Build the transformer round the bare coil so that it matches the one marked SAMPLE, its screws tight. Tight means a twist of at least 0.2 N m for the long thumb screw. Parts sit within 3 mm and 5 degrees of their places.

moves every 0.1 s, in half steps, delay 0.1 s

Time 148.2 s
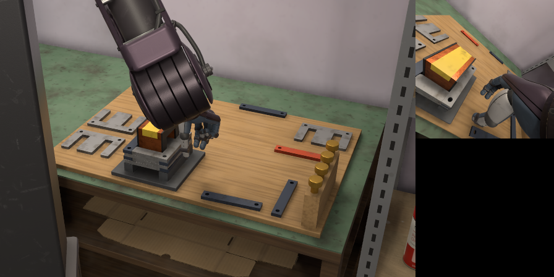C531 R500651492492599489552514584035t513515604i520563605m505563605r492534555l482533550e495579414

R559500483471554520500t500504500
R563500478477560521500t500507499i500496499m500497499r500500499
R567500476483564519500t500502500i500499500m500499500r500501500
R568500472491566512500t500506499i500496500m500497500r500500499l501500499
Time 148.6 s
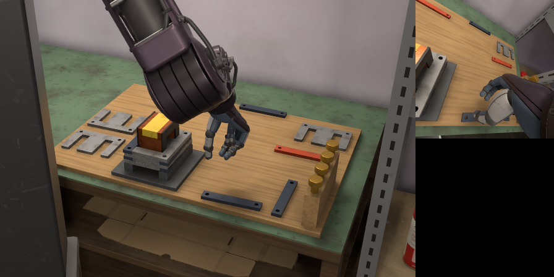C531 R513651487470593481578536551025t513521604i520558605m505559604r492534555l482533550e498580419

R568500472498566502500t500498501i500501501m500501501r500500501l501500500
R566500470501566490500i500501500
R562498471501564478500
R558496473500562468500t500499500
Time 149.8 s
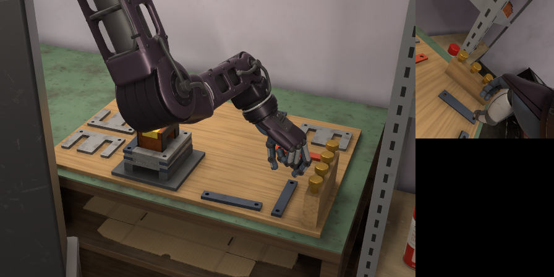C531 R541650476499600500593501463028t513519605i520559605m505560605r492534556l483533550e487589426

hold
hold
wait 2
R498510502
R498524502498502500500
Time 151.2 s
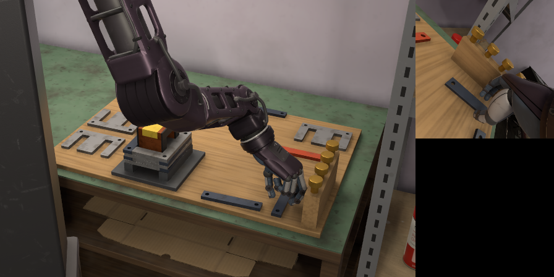C531 R541668476500600497593499463028t513519605i520559605m505560605r492534556l483533550e485592436

R498506500
hold
hold
Rt500505500i500496500m500495500
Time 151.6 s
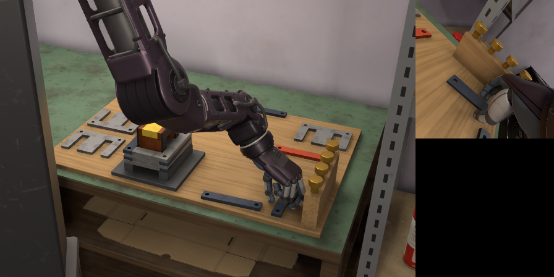C531 R541669476500600498593499463028t513519604i520559605m505560605r492534556l483533550e485592436

hold
Ri500496500m500495500
Rt500506500i500495500m500494500
Rt500506500m500499500
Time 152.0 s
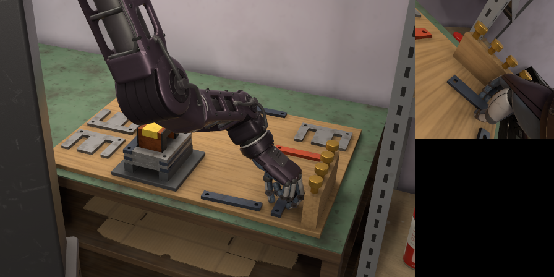C531 R541669476499600498593500463022t512521605i520556605m505555606r492534556l483533550e485592436

Rt500507499i500495500
Rt500509499i500495500
Ri500500499
Rt501507498i500498499m500498499r500500499
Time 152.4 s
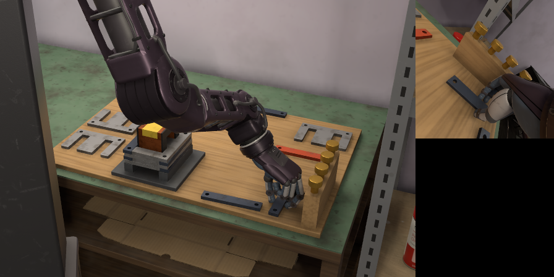C531 R541669476499600498593500463019t512521606i520552606m505554606r492534556l483533550e485592436

Rt501508498m500497499r500500498l500500499
Rt501508498i500497500m500497499l500500498
Rr500500498
Rr500500498
Rl500501499
Rr500501498l500501499
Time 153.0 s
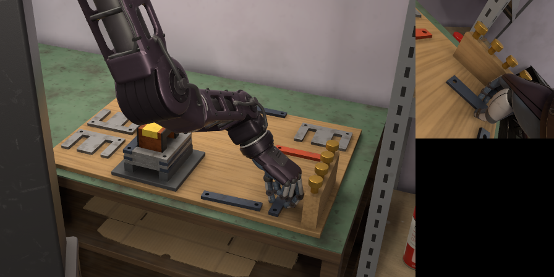C531 R541669476499600498593500463018t512521605i520552606m505552605r492534553l482533548e485592436

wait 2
R500512498t501514497i499495498m500497499
R500518498t502522494i498491497m499493498r500500499l500500499
R498520498t504528490i498489496m499491496r500500498l500500498
hold
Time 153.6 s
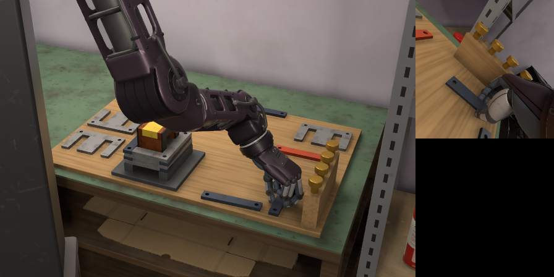C531 R541669477499600499593500463015t511523605i520550605m505551605r492535551l482534546e486592437

Rr500500498l500501498
Rt504526491r500500498
R502518494496500498500l500501498
R502510494r500501498
R500502494
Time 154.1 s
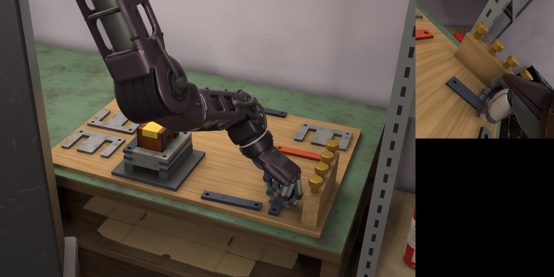C531 R541669477499600498593500463015t511523605i520550605m505550604r492535548l482535544e485592437

R500496494
R502492496
R498486500
R494480502500498500500t504524491i498488495m500490495r499501499
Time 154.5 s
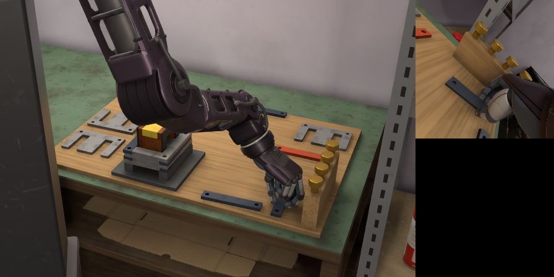C531 R541668476500600497593499463014t511524605i520551605m505552605r492535547l482535543e485592436

R492476508502490504500e511490477
R491472514506478508500e516486469
R487470523507462514500e522480463
R480472533507450520500
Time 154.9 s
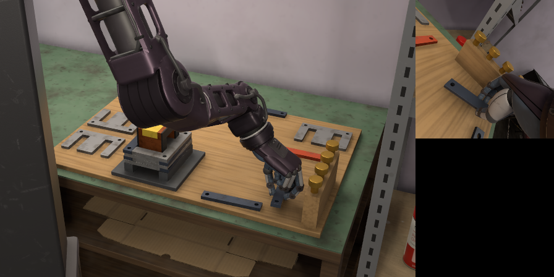C531 R540663478496600499596504473014t511524605i521551605m506552604r491536547l482535543e488589429

R474478541505440524500
R473486549501432526500
R471490552497428526500
R471492552495428524500
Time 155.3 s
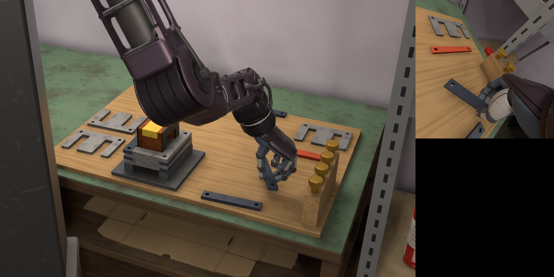C531 R534659487479598495596521518014t511524605i521551605m506552604r491536547l482535543e498583427

R469492552493428522500
R467490552491426518500
R467486554491424512500
R465482554494424508500
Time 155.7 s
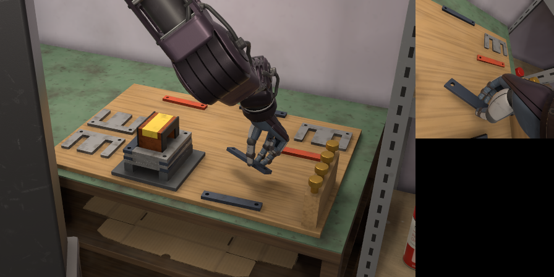C531 R527658497474593475570536562014t511524605i521551605m506552604r491536547l482535543e509577435

R465474554496424506500
R463464554498424504500
R463456552502424502500
R463454550506424500500t505524491m499490496
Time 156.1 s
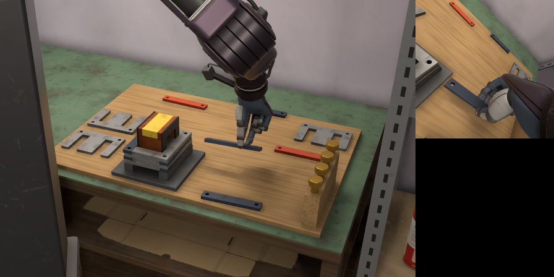C531 R521652508489592462525540588014t511524605i521551605m506552604r491536547l482535543e517571445

R463450550510424501500
R463448550514426503500
R465450546518428505500
R467456544518430507500
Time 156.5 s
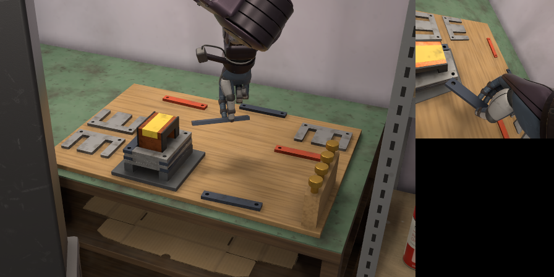C531 R514642518508595469474532591014t512524605i521551605m505551604r491536547l482535543e522564451

R474472537516442509500
R480488529514456509500
R483496525512462509500
R483500523510464509500
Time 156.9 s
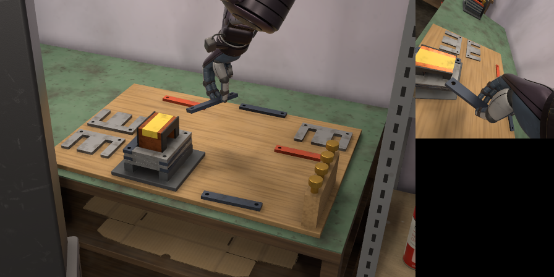C531 R509637525513598483442522578014t512524605i521551605m505551604r491536547l482535543e523563455

R485508519509466511500
R485516517509468511500
R483522517507468510500
R483524517507468510500
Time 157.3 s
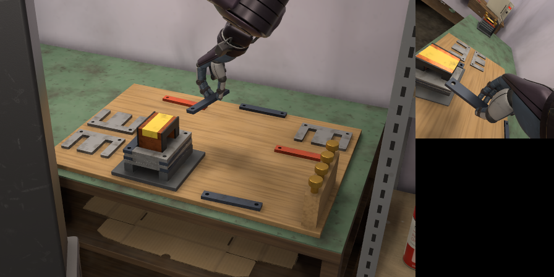C531 R506640530508599493421510560014t512524605i521551605m505551604r491536547l482535543e518568462

R483534515507468510500
R481542511505468510500
R482532505504478508500
R486518499502488504500
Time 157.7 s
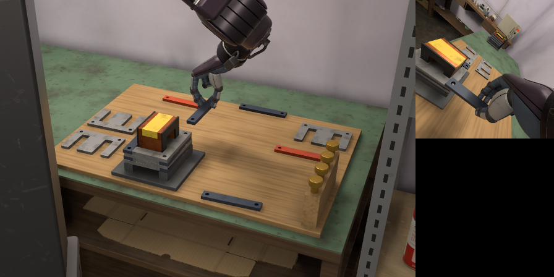C531 R503647533501600499410502543014t512524605i521551605m505551604r491536547l482535543e511573469

R492506496
hold
hold
hold
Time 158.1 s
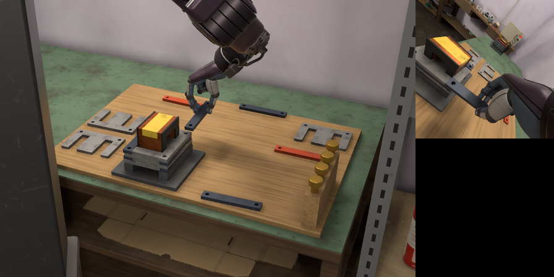C531 R501649533499600499407500538014t512524605i521551605m505551604r491536547l482535543e509574471

hold
R489506481494502504500
R480512463488502505500
R475508448490502505500
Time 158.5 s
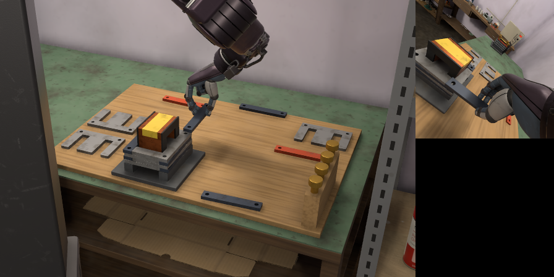C531 R499651530498600495408500539014t512524605i521551605m505551604r491536547l482535543e509575469

R473502442
R477500451
R482500463
R485504479
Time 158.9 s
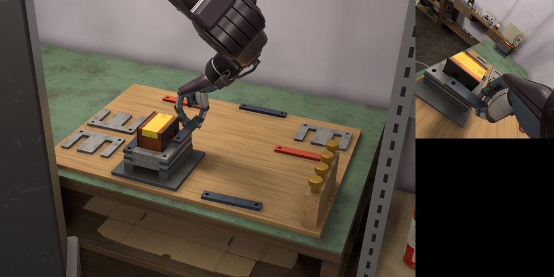C531 R495651520496600493408499539014t512524605i521551605m505551604r491536547l482535543e512575461

R488506491
R492510498
R496510500
hold
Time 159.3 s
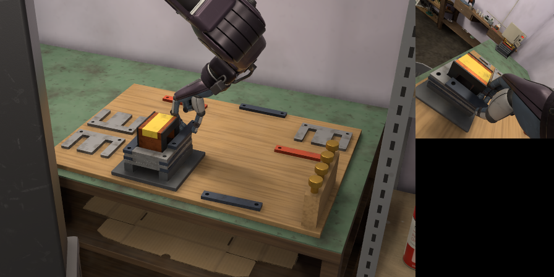C531 R493653518496600493408499539014t512524605i521551605m505551604r491536547l482535543e511576459

hold
Rt502518494i498491497m500492497
R498500500t501506499i499497499m500497499
Rt500499500i500501500m500501500
R500498504t500497500i500503500m500503500
R507500520508498494500t500495500i500505500m500505500
R516500539515496491500t501494499i500508499m500508500r500499503l500500501
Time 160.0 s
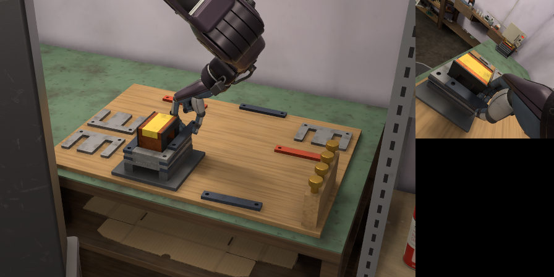C531 R493653518496600493408499539018t512522605i521553605m505553605r491536547l482535543e511576459

R519500551510498493500t501497500i500506500m500505501l501498505
R521498555r500498506l500499504
R519498545t500501500r500500504l500499502
R518500529i499500500r500500503l500500501
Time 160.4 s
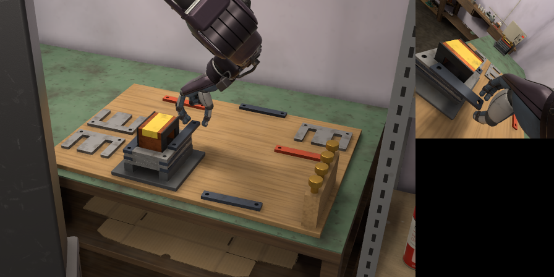C531 R499653530500600500407500538030t512518605i521560605m505559605r491534551l482533547e508576469

R524504505r500500502l501500501
R529506488
R519504481r500500502l500500501
R501502480l500500501
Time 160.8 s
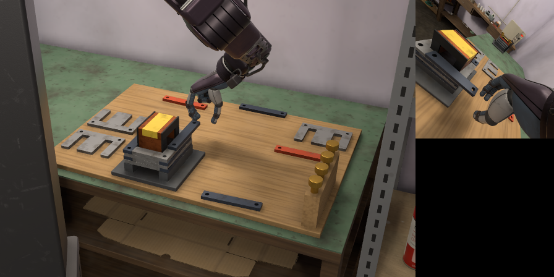C531 R504655530500600500407500538029t512518605i520560605m505559605r491534554l482533548e507576471

R488500473r500500501l500500501
R482498465
R482498461r500499501l501500501
R484500465
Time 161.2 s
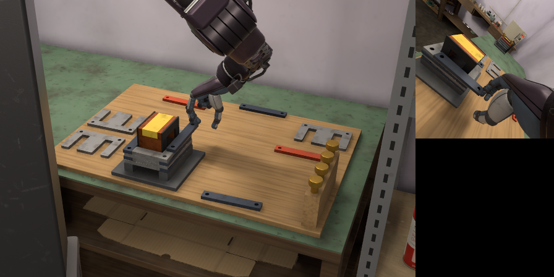C531 R502655525501600500407501538029t512518605i520560605m505559605r491534555l482533549e510576463

R489500475
R493500488
hold
hold
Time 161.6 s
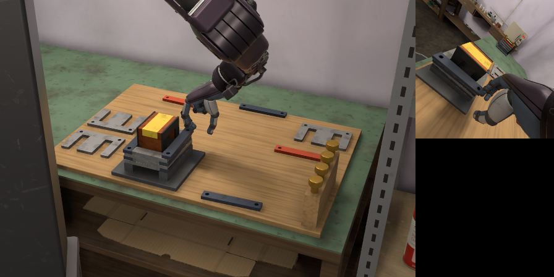C531 R500655520501600500407501538029t512518605i520560605m505559605r491534556l482533550e511576459

R502494508
R505486518
R507470522
R505458522
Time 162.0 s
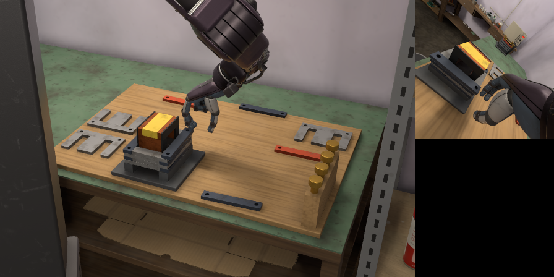C531 R501654522501600500407501538029t512518605i520560605m505559605r491534556l482533550e511576461

R501470512
R498488504
hold
hold
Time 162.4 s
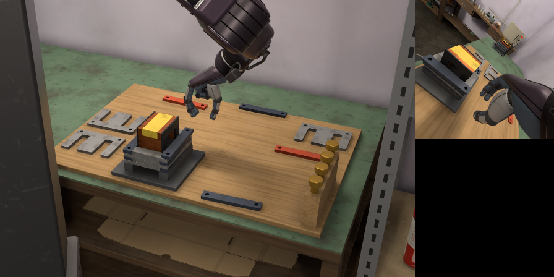C531 R502648525501600500407501538029t512518605i520560605m505559605r491534556l482533550e513573461

hold
R486498501t500492500i500509500m500509500e504496502
R468496502500498502500
R446492503
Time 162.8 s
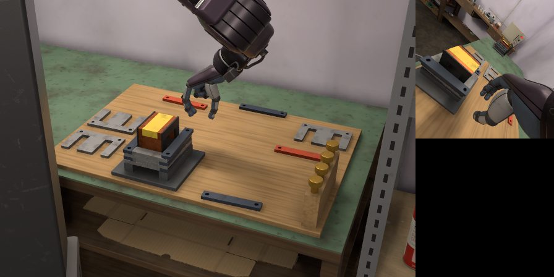C531 R499647525500600500407500537040t512514605i520566605m505565606r491534556l482533550e514573462

R424488504
R408478505
R399470506500498502500
R399472508
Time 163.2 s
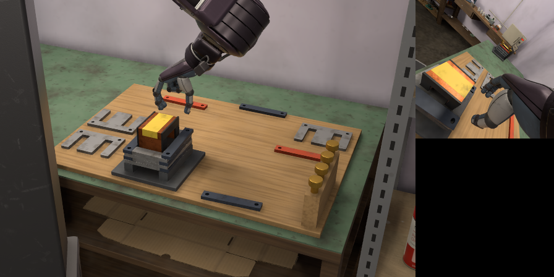C531 R484644526500600500407500537045t512511605i520569605m505568605r491534556l482533550e513574460

R401486508502498500500
R407514507
R412540505
R414560505500498502500
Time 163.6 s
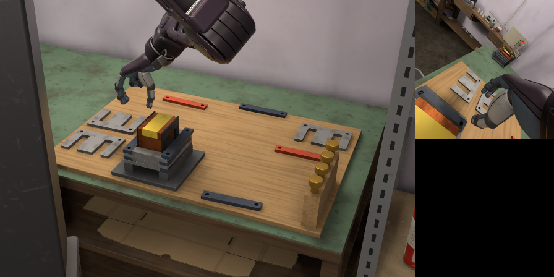C531 R463644528500600501407500536045t512511605i520569605m505568605r491534556l482533550e508578463

R417566507
R422558506500498500500
R428542504
R444526503
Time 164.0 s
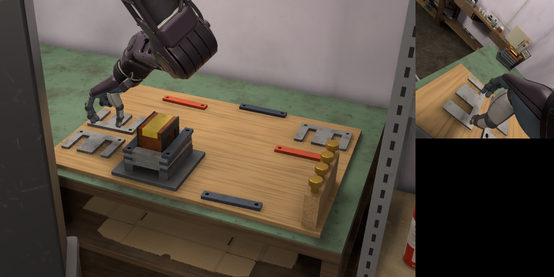C531 R445658529499600500406499534045t512511605i520569605m505568605r491534556l482533550e491588468

R462512504
R480504501
hold
hold
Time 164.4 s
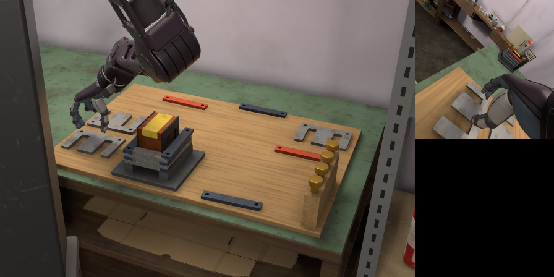C531 R439660530499600500406499534045t512511605i520569605m505568605r491534556l482533550e487589469

hold
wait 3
R500510498
R502524498500500498500
R500536500
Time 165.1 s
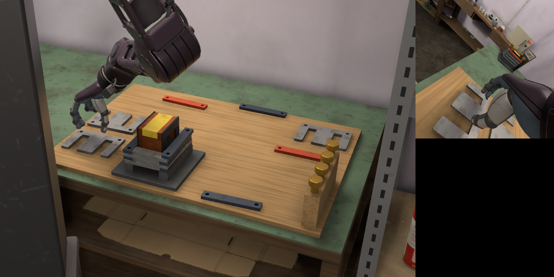C531 R440660530499600500406499534045t512511605i520569605m505568605r491534556l482533550e487589469

R500538500
R500530500
R498520500
hold
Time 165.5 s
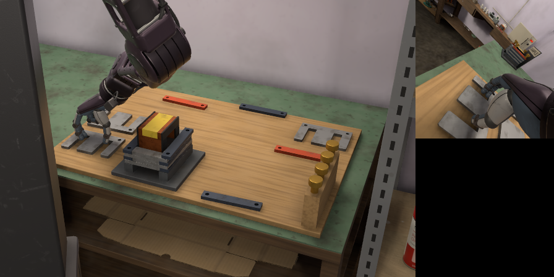C531 R440668530500600500406500535045t512511605i520569605m505568605r491534556l482533550e482591471

hold
Rm500501500
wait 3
R500500498
R500502498
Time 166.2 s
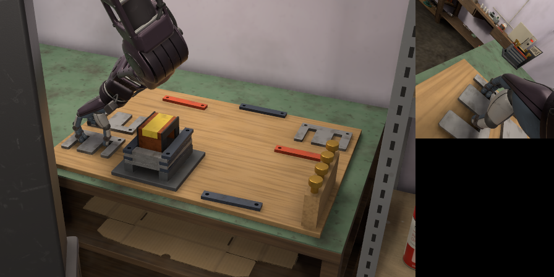C531 R440669530500600500406500535046t512510605i520569605m505569605r491534556l482533550e482591471

hold
hold
Rt500505500i500495500m500495500
hold
Ri500495500
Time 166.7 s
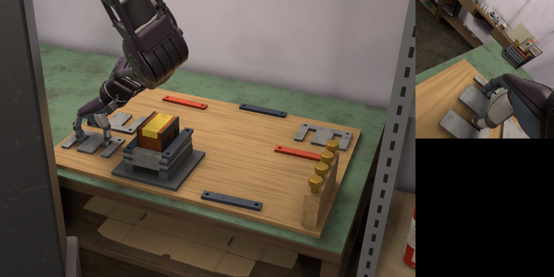C531 R440669530500600500406500535042t512512605i520565605m505567605r491534556l482533550e482591471

Rt500505500i500495500m500495500
Ri501500500m500495500
Rm500495500
Rt500505500i500501500m500500499
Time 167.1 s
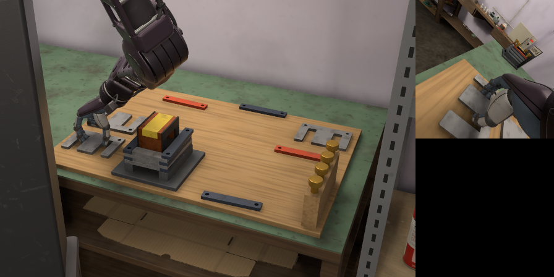C531 R440669530500600500406500535039t512514605i520565605m505565606r491534556l482533550e482591471

Rt501502500i499499500m500499500
Ri499498500r500500499
Rm500497500r500500498l500500499
Ri500498500m500498500
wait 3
R498510498t501511498i500495499m500494498r500501499l500500499
R498518498t502523494i499489498m499488496r500501498l500500498
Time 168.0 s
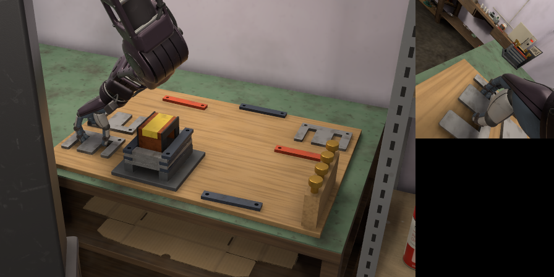C531 R440669530500600500406500534038t512514605i520565605m506565605r491534554l482533549e482591471

Rt503536487i498483496m499483494
R500518496t504538486i498482495m499483494r500500498l501501498
R500518498i498481495r500500498l501501498
Rt504537486i498481495m500482494r500500498
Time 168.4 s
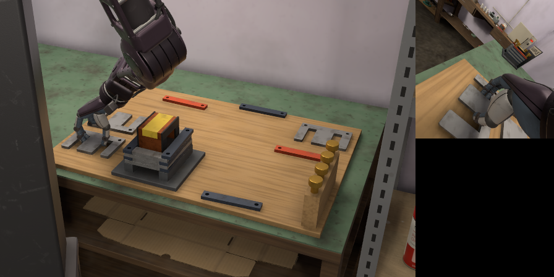C531 R440669530500600500406500535034t512516604i520563605m505562605r492534551l482534546e482591472

Rr500500498l500500498
R498510498r500500498
R498502498
R498496498r500501498l500501498
R498490498
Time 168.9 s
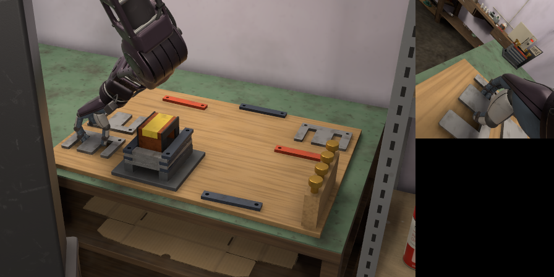C531 R440669530500600500406500535034t512516604i519563605m506562605r492534549l482534544e482591472

R500484498500498500500
R500478498500494500500
R504472494500482500500r500501499
R506464492500468500500
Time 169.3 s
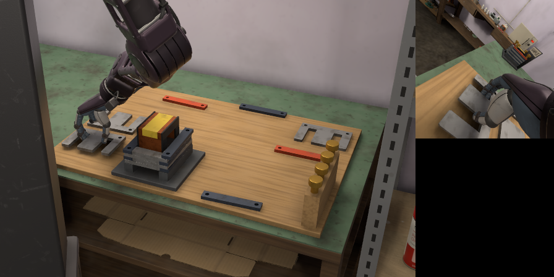C531 R441667529500600500406500533034t512516604i519562605m506562605r492535548l482535543e484590471

R513462489500454500500
R517462487500446500500
R519458485500442500500
R517452485500444500500
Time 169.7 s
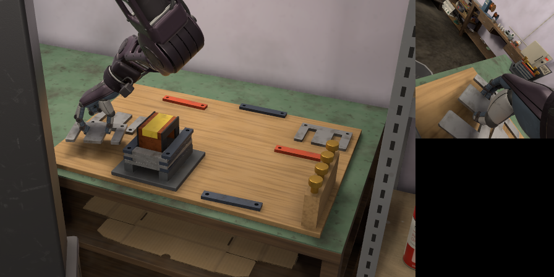C531 R444659527501600501400501497034t512516604i519562605m506562605r492536547l482535542e491585476

R515446485500446500500
R515446487498444500500e526466540
R519460485498438500500e523458551
R521476483498434500500e517456557
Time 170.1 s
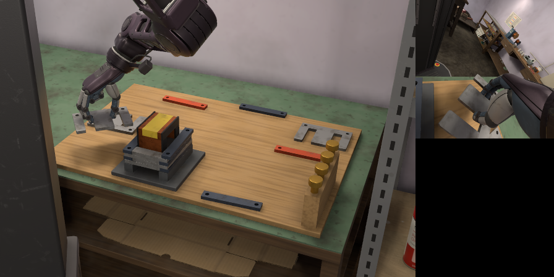C531 R448648524500600501409501458034t512516604i519562605m506562605r492536547l482535542e496579484

R521492483498432500500e503460556
R523502483498432500500e493466552
R525510481500438500500e489472543
R527514482500446500500e490478533
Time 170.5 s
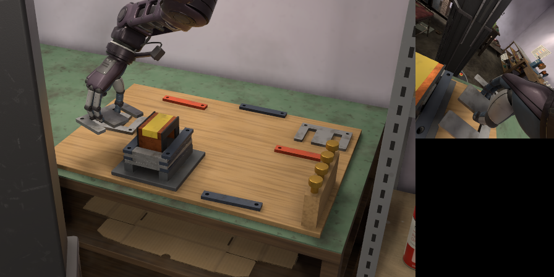C531 R452648521500600500440500420034t512516604i519562605m506562605r492536547l482535542e495572494

R527514484500462500500e495484522
R525512485500476498500e499488514
R519508487500488498500e504490508
R512504493e506492504
